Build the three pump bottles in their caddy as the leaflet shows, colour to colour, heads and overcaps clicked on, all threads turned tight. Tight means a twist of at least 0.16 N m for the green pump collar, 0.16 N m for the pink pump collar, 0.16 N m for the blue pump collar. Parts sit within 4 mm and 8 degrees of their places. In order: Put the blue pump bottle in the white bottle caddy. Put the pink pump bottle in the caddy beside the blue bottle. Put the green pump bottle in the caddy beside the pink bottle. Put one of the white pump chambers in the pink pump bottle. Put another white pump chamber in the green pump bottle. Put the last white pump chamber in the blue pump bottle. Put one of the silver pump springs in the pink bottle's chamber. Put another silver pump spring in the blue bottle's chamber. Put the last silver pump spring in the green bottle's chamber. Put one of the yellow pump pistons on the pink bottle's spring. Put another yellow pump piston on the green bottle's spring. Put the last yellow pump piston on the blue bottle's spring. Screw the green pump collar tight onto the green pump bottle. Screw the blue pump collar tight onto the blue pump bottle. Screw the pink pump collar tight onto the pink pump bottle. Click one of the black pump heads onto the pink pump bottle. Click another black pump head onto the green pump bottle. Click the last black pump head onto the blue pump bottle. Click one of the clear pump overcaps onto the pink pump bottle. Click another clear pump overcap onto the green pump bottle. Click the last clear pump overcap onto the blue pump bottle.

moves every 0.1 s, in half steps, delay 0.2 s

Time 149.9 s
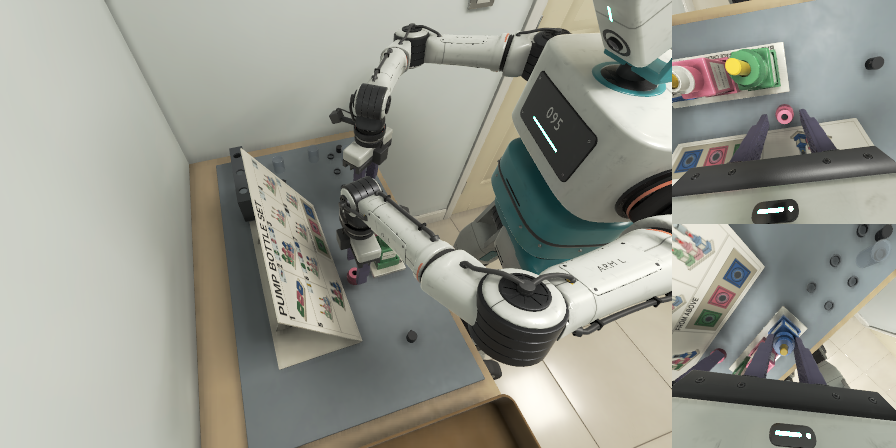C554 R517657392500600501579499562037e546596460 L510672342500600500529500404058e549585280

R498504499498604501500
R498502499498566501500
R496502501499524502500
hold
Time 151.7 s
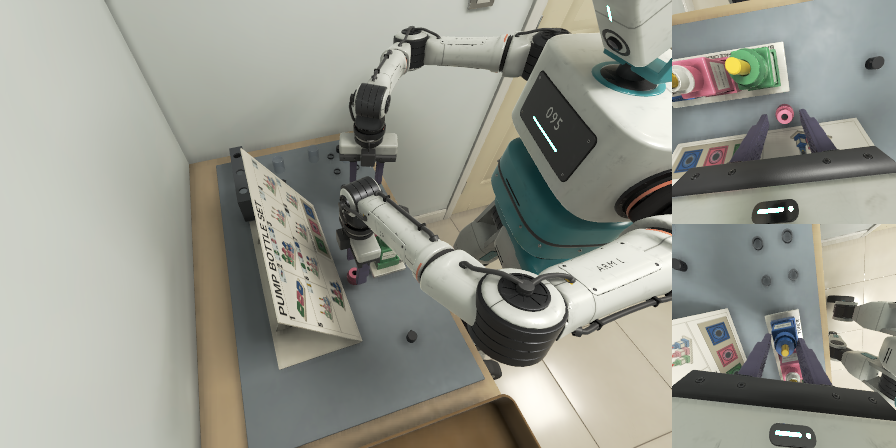C554 R517657392501600500600499495047e546597460 L510672342501600500529500404058e549585281

R498502499499402502500
R500500500500388500500
R500500500500384500500e499490502
R500500500500384500500
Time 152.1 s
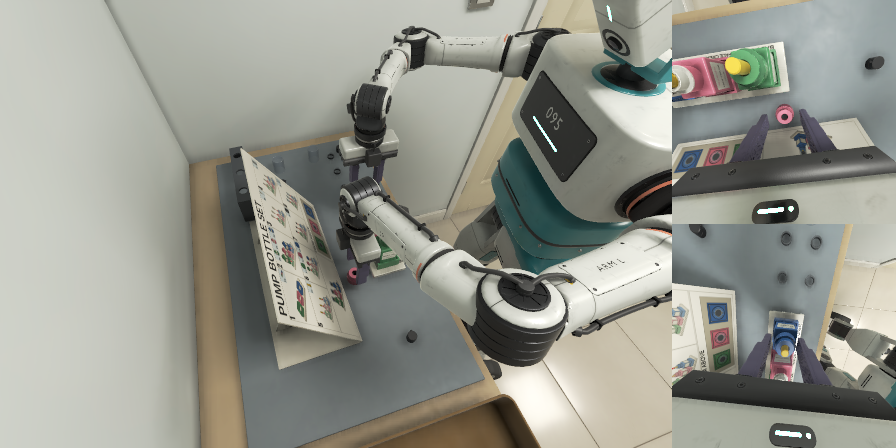C554 R517657392500600500584500555047e546597461 L510672342501600500529500404058e549585281

R500500500500386500500
R500500500500386500500
R500500500500384500500e499488502
R500500500500384500500
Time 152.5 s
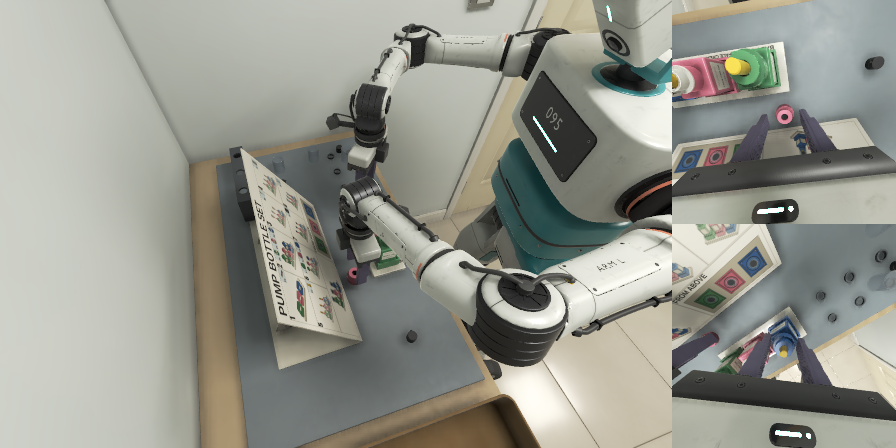C554 R517657392500600500512500599047e546596461 L510672342501600500529500404058e549585281

R500500500500386500500
R500500500500386500500
R500500500500384500500
R499500498499384502500e499492498
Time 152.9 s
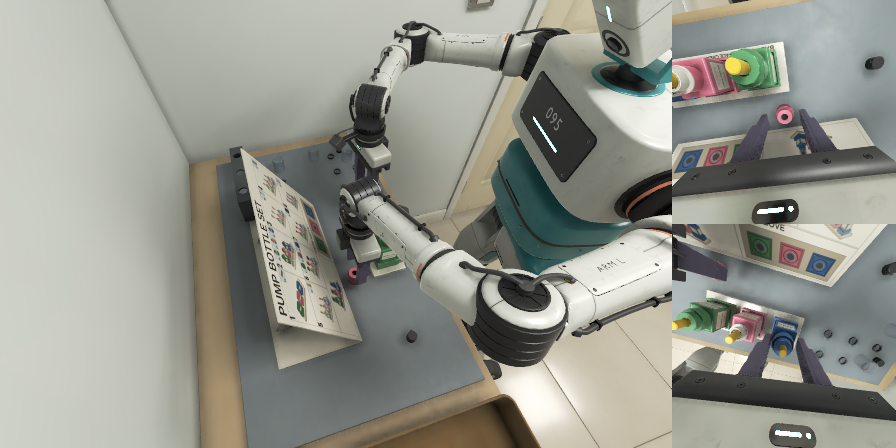C554 R517657392501600500432500573047e546594461 L510672342501600500529500404058e549585280

R499500498499386502500
R500500500500386500500
R502502501500384500500
R500500500500384500500e501492504
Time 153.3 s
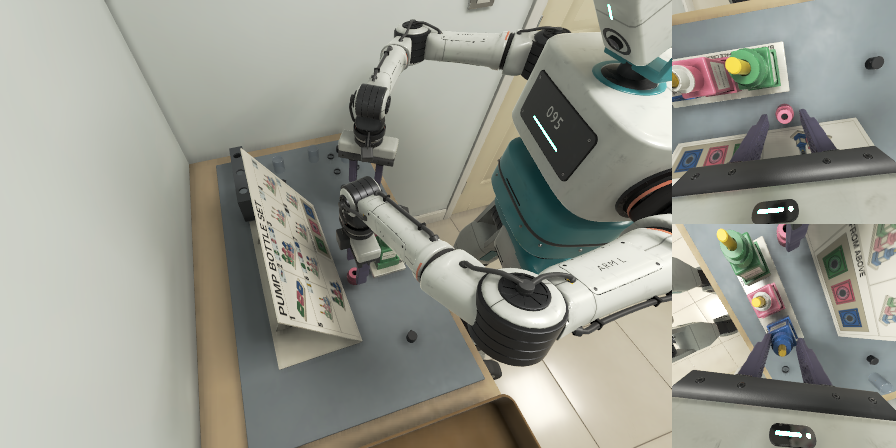C554 R517657392500600500400500505047e546594461 L510672342500600500529500404058e549585281

R500500500500386500500 L500500500
R500498500500386500500
R500498500499384502500
R500500500499384502500e500494500
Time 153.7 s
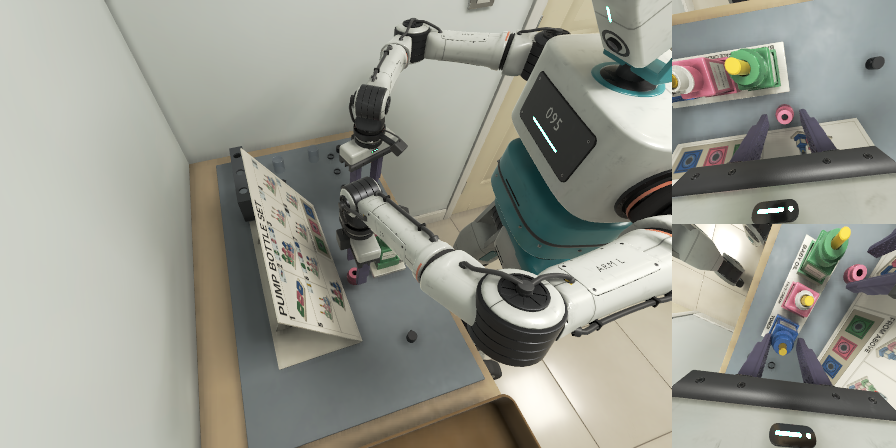C554 R517657392501600500432501427047e546593461 L510672342501600500529500404058e549585280

R500500500500386500500
R501500498500386500500
R501502498500386500500
R500500500498384499500
